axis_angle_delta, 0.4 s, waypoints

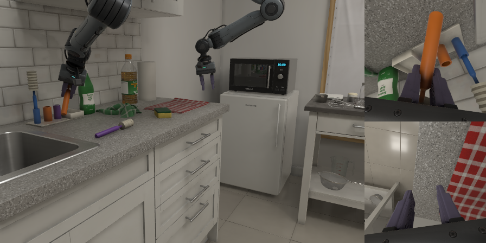R 90 -340 1028, -10 -16 -98, 95 28 -15, 40. L 477 224 1039, 56 -16 -81, 62 73 29, 21. Base. Camera -479 1092 1220, 43 -87 -24, -89 -45 1

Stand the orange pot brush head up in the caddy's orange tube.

right position: 0.0 0.0 0.0
left position: 2.2 1.0 3.3; rotation: -0.56 -0.58 0.59 28.0; gripper: 0.0
base: 0.0 0.0 0.0
